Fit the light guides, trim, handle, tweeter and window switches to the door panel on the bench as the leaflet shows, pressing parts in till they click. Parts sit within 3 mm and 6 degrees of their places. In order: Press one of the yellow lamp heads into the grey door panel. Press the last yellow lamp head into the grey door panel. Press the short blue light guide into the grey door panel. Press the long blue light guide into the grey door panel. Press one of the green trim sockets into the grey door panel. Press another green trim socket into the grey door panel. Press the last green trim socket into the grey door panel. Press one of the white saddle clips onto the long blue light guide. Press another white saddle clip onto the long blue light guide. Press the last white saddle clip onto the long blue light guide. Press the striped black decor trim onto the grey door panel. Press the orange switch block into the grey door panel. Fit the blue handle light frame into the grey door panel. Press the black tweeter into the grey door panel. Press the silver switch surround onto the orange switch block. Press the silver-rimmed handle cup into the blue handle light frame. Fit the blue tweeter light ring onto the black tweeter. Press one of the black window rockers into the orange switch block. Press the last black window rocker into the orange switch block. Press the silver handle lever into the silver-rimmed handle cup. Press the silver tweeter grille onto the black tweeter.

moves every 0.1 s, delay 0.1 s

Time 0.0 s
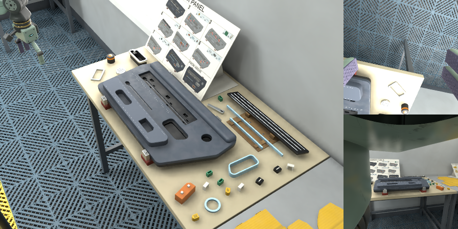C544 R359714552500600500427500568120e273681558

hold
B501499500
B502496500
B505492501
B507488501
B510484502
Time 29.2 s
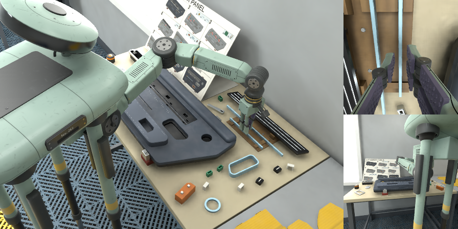C544 R576762499500600500416500446018e494698536

R499512502
R499510501
R500507500
R500504500501499500482
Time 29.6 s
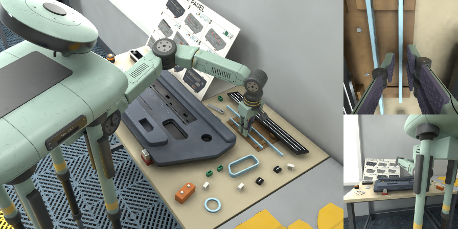C544 R576766499500600500416500447018e494701537

hold
R500500500500500500500
hold
hold
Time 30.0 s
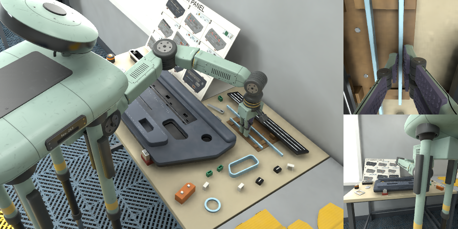C544 R576767499500600500416500446006e494701537

hold
hold
hold
R500496500
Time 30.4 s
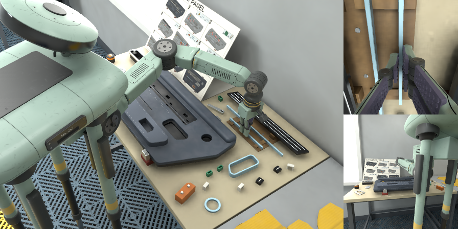C544 R576767499500600500416500446005e494701537

R500488500
R499477500
R498464501
R493458503
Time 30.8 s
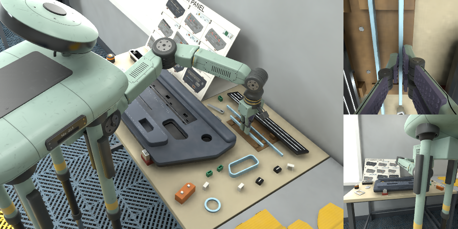C544 R576762499500600500416500446005e494698537

R483459507
R471469512
R460483516
R452494520
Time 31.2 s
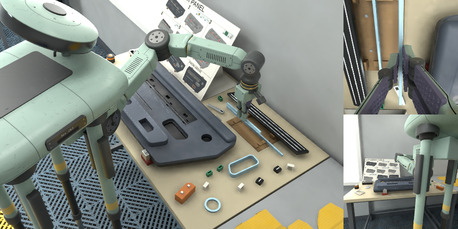C544 R569746502501600500416501446005e486690539

R447499522
R444500524
R444500523
R443501523
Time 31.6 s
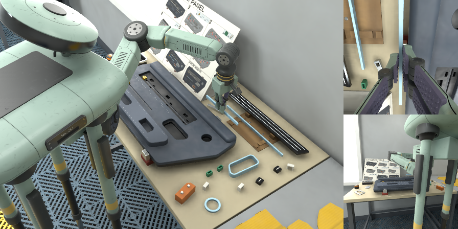C544 R547744511501600500416501446005e465688549

R443501523
R443501524
R445501523
R444501523
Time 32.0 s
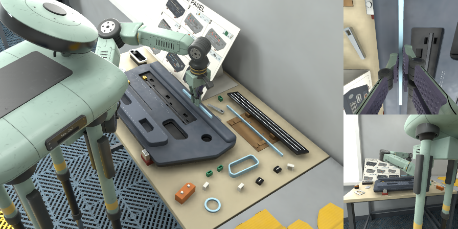C544 R523744521501600500416501446005e438689554

R443501523
R443500523
R444500523
R444501523
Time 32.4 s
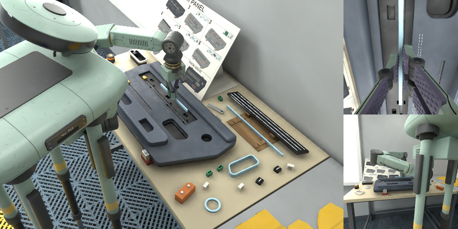C544 R499744530501600500416501446005e411694551

R444501523e441509472
R448502522e446501467
R455503519e457503470
R466509514e469509478
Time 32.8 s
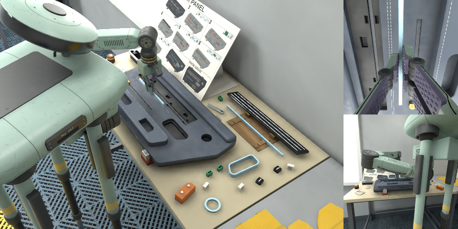C544 R476744539501600500416501446005e386698540

R479517509
R489520505
R496517502
R499510500
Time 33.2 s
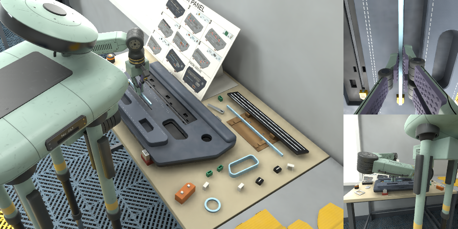C544 R465750544500600500416500446005e376703533

R500504500
hold
hold
R500502501
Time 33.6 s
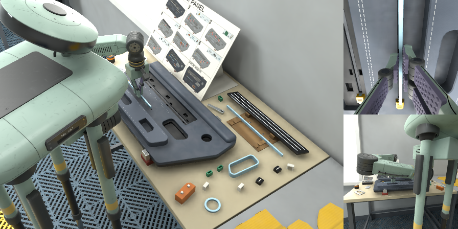C544 R465753544500600500416500446005e376704533

R500504501
R500505501
R500506500
R500507500
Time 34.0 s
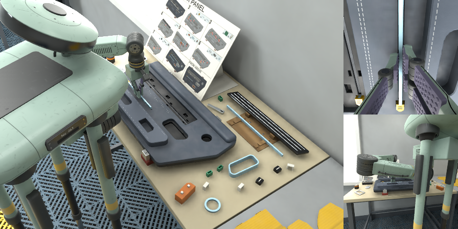C544 R465755544500600500416500446005e376705533

R500508500
R500509500
R500512500
R500512500
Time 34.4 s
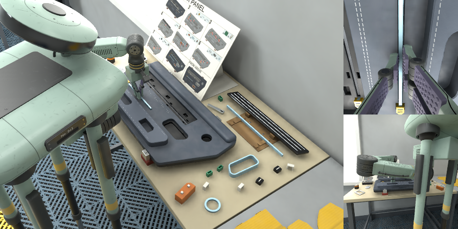C544 R465756544500600500416500446005e376706533

R500511500
R500505500
R500499500
R500497500
hold
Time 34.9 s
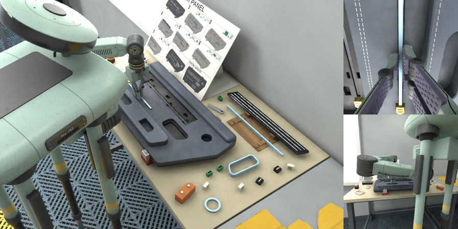C544 R465756544500600500416500446005e376706533

hold
R500497500500501500510
R500497500500501500506
hold
hold
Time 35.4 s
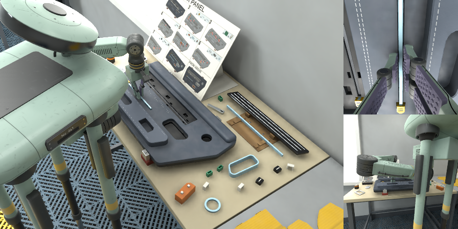C544 R465755544500600500415500447011e376705533

R500496500
R500489500
R500482500500500500506
R501477500
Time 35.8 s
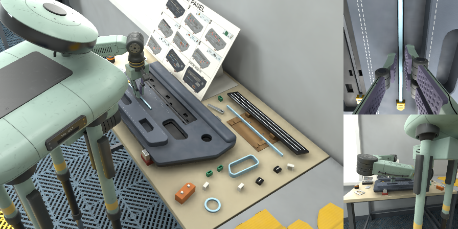C544 R465753544500600500415500447012e376704533

R505480498
R513490495
R525498492
R537500488
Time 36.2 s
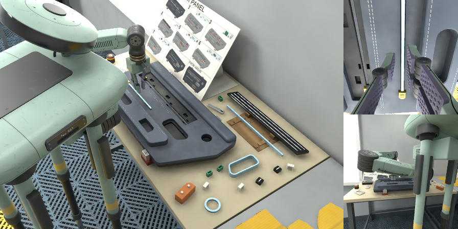C544 R467745543500600500415500447018e379700534

R548500484
R555500481
R558500480
R560500480
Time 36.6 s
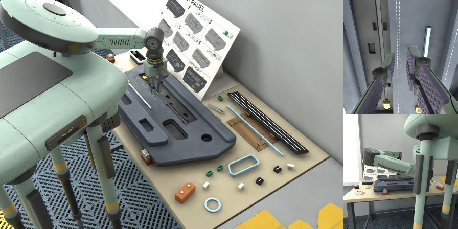C544 R487745537499600500415500447018e398693545

R560500480
R560500479
R561500479500499499500e567495506
R560500480e567509505
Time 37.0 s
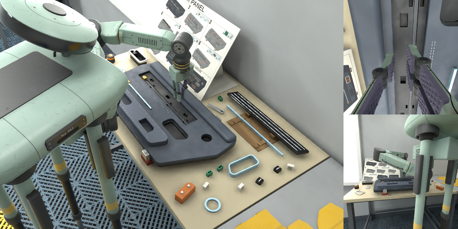C544 R513745528499600500415499447018e426688553

R562500480e567512501
R561501479
R560500480
R561500479
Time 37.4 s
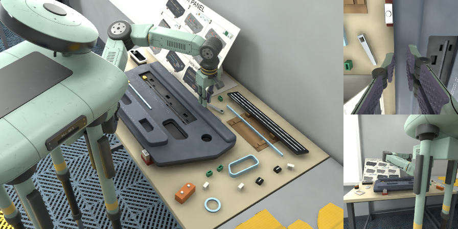C544 R538745520499600500416499446018e455690553

R561501480
R561503480
R558509481
R552518483
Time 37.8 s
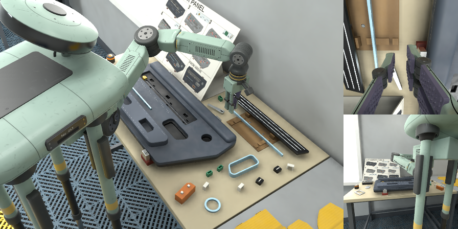C544 R564746511499600500416499446018e481691543

R542526487
R531531491
R518529496
R507521499
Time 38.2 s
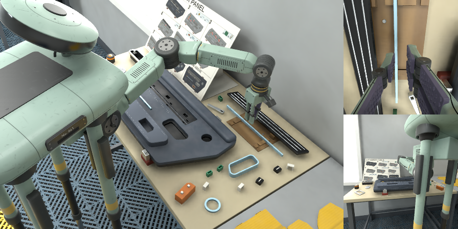C544 R583755505499600500416499446018e497698533

R502511501
hold
hold
hold
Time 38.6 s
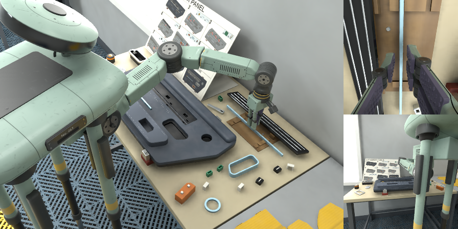C544 R585761504500600500416500446018e499701532

hold
R499505500
R499509500
R499512500
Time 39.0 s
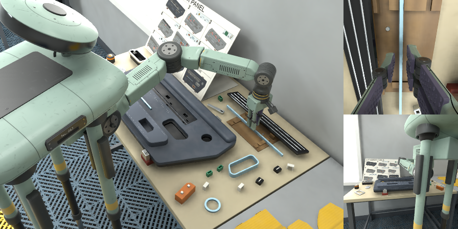C544 R585762504500600500416500446018e499701533

R500512500
R500509501
R500505500500500500482
R500502500
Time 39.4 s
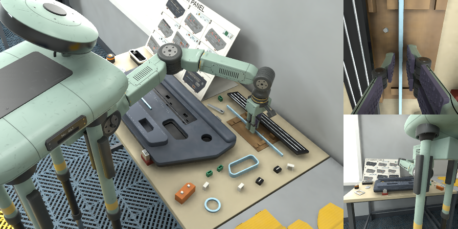C544 R585767505500600500416500446018e499703533

hold
hold
hold
hold
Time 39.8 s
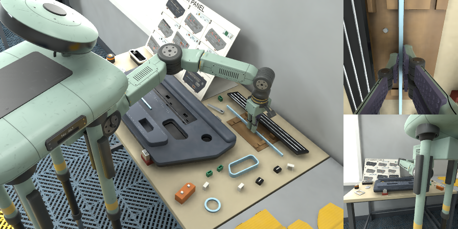C544 R585767505500600500416500446006e499704533

hold
hold
R500499500
R500492500
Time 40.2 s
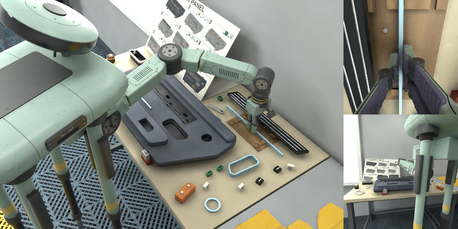C544 R585767505500600500416500446005e499704533

R500483500
R499470501
R496460502
R488459505
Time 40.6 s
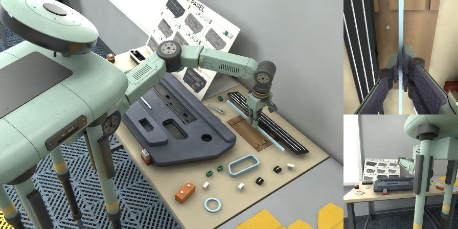C544 R584758505500600500416500446005e498700533

R479463509
R466476514
R456488518
R449496521
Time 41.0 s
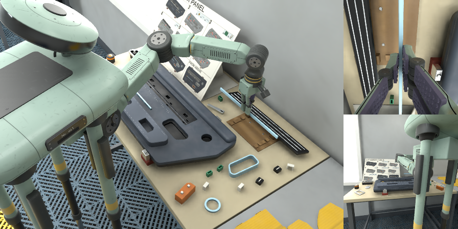C544 R573745509501600500416501446005e490692537

R447499522
R445501523
R444501523
R445500523
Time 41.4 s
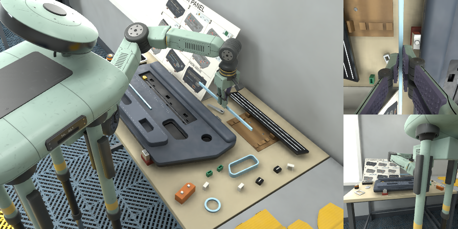C544 R550744518501600500416501446005e468690549

R445500523
R444501523
R444501523
R444501523
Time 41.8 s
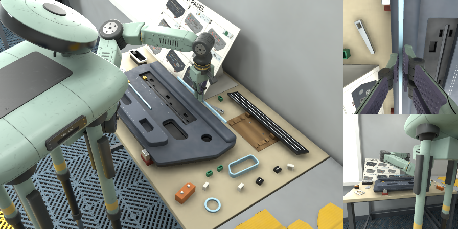C544 R527744528501600500416501446005e443690554

R445500523
R448500522
R453502519
R461507516
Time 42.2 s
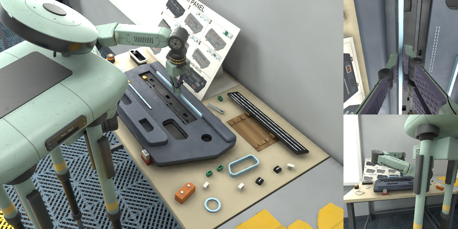C544 R504744537501600500416501446005e418693553

R472513512
R484521507
R493526503
R498522501
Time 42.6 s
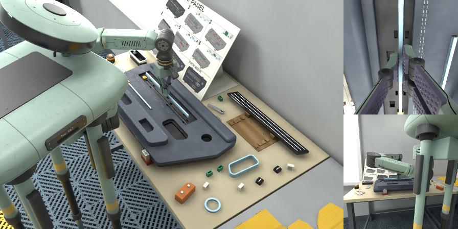C544 R494751541500600500416500446005e404698550

R500514501
R500506500
hold
hold
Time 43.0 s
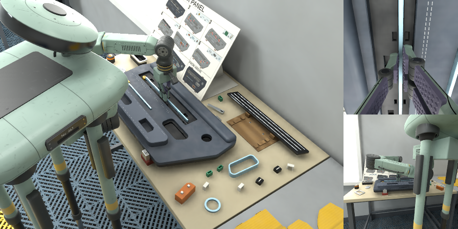C544 R493756541500600500416500446005e404702551

R500503500
R500506500
R500507500
R500505500
R500506500
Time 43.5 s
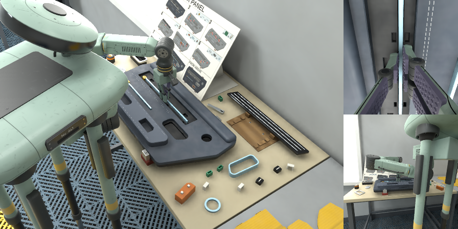C544 R493758541500600500416500446005e404702551

R500508500
R500510500
R500513500
R500513500
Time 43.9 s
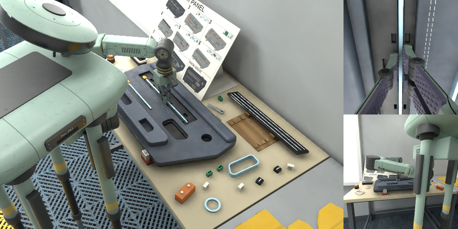C544 R493759541500600500416500446005e404703551

R500512500
R500505500
R500499500
R500498500
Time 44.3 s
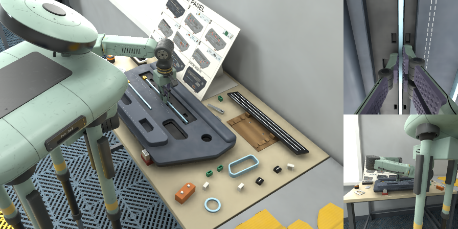C544 R493759541500600500416500446005e403703551

hold
hold
R500498500500500500510
R500498500500500500506
hold
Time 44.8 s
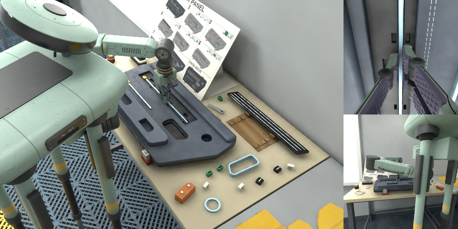C544 R493759541500600500416500446006e404703551

hold
R500496500
R500488500
R500482499500501500512
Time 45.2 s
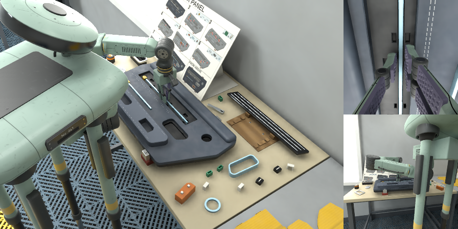C544 R493758541500600500416500446012e404702551

R500478498
R503482493500503500500
R507491484500507500500
R512498473500513500500
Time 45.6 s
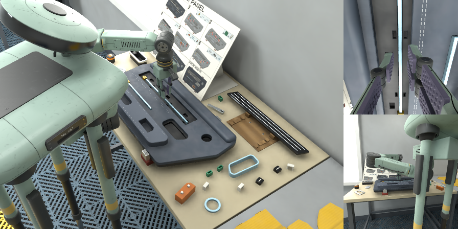C544 R494750540500600500415500448024e404699550

R517500462500518500500
R520500454500521500500
R522500448499524500500
R523500447499525500500
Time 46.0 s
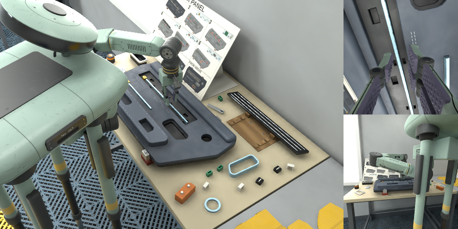C544 R500749525500600501405500470024e415697553

R524500446500525500500
R523500447500525500500
R523500447499525500500
R523500446499525500500
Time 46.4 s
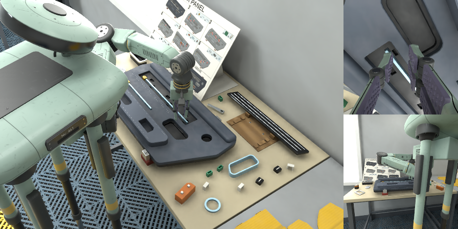C544 R511749502500600501400500507024e438694556

R523500446499525500500
R523500446499525499500
R524500447499525499500
R524500446499525500500
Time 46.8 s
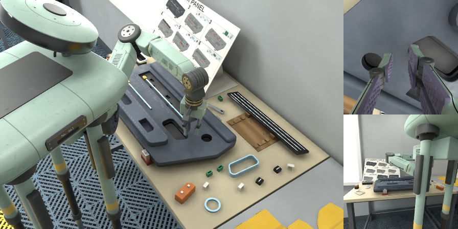C544 R520749480500600501410500543024e465693551

R523500448499524500500
R521502451499523499500
R518507459500519499500
R514513469500514499500
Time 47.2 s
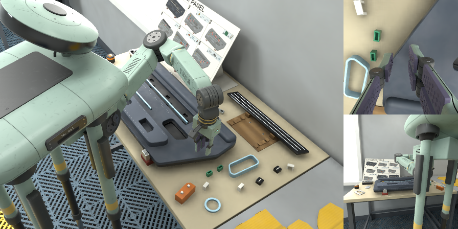C544 R530750457499600500431500572024e490692538

R510521480499510499500
R505523490499505499500
R502518497
R500511499
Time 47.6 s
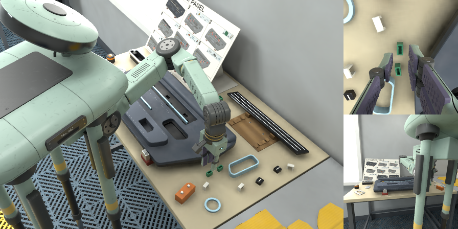C544 R535757448500600500443500582024e499696531

hold
hold
hold
R501504501500501501500
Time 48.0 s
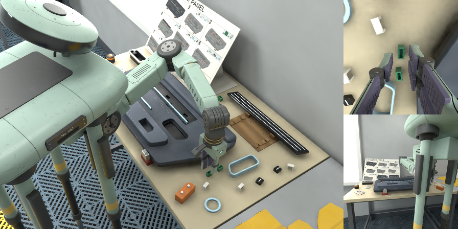C544 R535760447501600500443500582024e500698531

R501508501
R500511501
R500511500
R500509500
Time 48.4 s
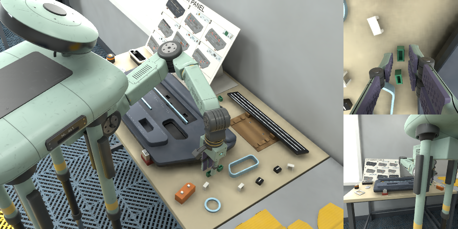C544 R535763448500600500444500583024e500699531

R500506500500500500476
hold
hold
hold
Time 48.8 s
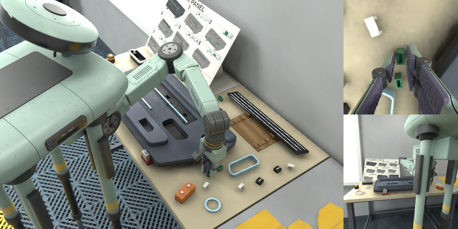C544 R535766448500600500444500583015e500700531

hold
hold
R500499500
R500492500
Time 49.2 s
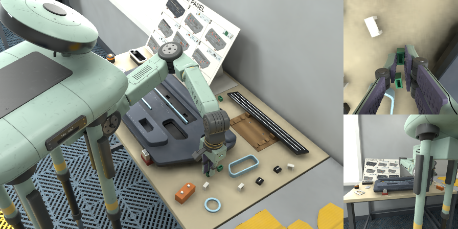C544 R535766448500600500444500583011e500700531

R500483501
R498471506500498500500
R494462512500496500500
R489462524500492500500
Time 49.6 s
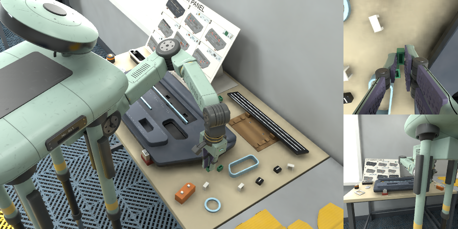C544 R534757449500600500442500581011e499697531

R484470536500488500500
R480484547500484501500
R476495555500481501500
R474500559500480501500
